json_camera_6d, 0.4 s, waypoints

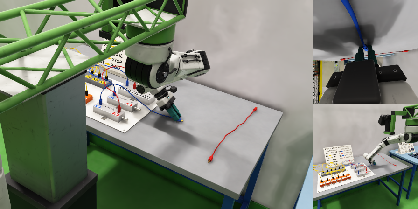R 101 61 1709, 58 80 16, 41 -45 79, 15. Base. Camera 1813, 8 -85 -53
{"arm": {"position": [0.101, 0.061, 1.709], "rotation": [-0.707, 0.390, 0.589, 0.409, -0.453, 0.792], "gripper": 0.015}, "base": [0.000, 0.000, 0.000]}

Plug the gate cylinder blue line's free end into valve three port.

{"arm": {"position": [0.100, 0.055, 1.706], "rotation": [-0.708, 0.390, 0.589, 0.409, -0.454, 0.792], "gripper": 0.000}, "base": [0.000, 0.000, 0.000]}
